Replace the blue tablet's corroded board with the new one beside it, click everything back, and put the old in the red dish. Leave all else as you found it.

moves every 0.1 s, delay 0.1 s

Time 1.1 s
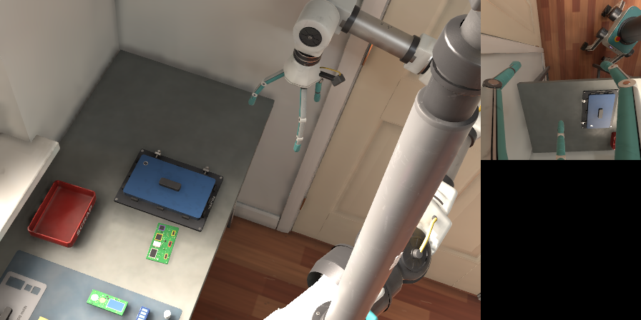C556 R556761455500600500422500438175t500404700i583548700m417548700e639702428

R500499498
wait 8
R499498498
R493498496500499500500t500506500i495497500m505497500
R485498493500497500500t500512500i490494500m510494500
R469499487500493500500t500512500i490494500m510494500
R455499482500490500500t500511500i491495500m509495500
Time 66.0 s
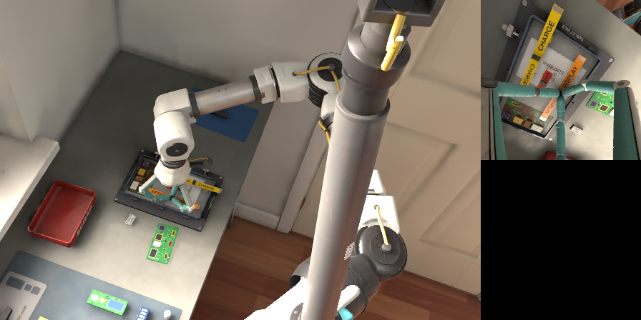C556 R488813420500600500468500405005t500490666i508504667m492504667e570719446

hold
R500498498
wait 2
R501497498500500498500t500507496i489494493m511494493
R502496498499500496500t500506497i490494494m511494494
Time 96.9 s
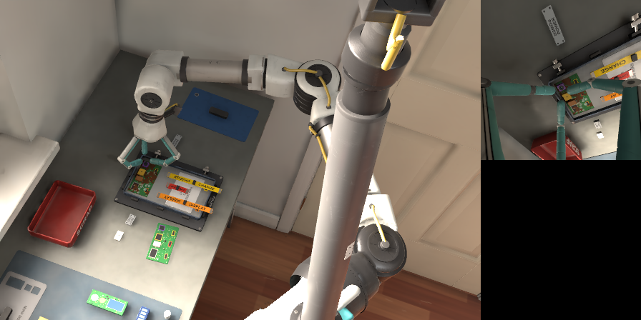C556 R469809445491599495521497402024t500482667i516510667m484510668e564725446

hold
hold
R500498498
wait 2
R500503499m501499500
R500508499t500504498i495497498m505497497
R500512499t500502500i499499500m502499500
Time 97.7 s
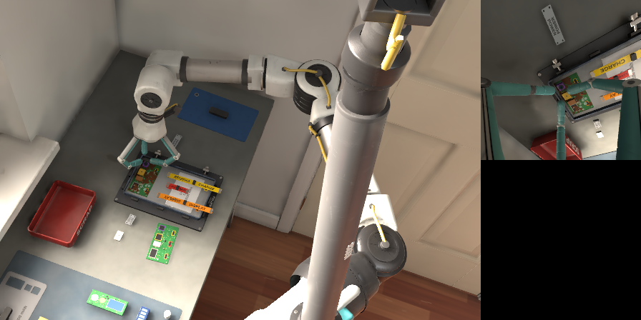C556 R469809445491599495521497402023t500482667i516510667m485509668e564725446

R500513498t500503499i497498499m503498499
R500511498t500507497i492495496m509495496
R500508498t500501499i498499499m502498499
R500505499t500498502i501501502m497501502
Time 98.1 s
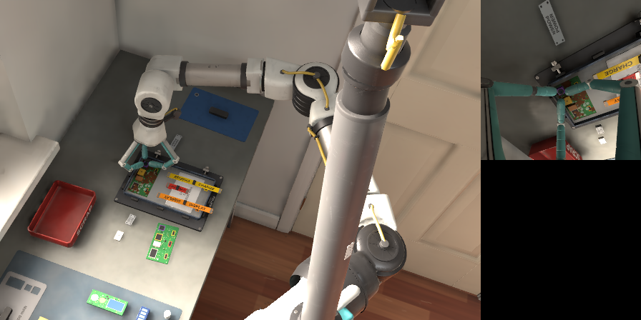C556 R469813444491599495521497402013t500487666i512507666m489506666e564727446

R500503499
hold
hold
Rt500502501i498498500m503499500
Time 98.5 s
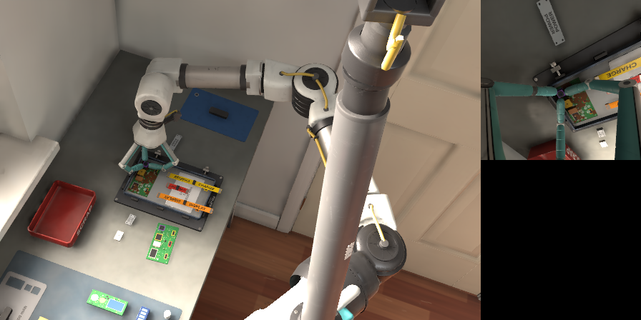C556 R469815444491599495521498402016t500485667i512508667m487507667e564728446

Rt500504501i496497500m505498500
Rt500504500
Rt500499500i496498500m501500500
Rt500503497i496498497m504497497
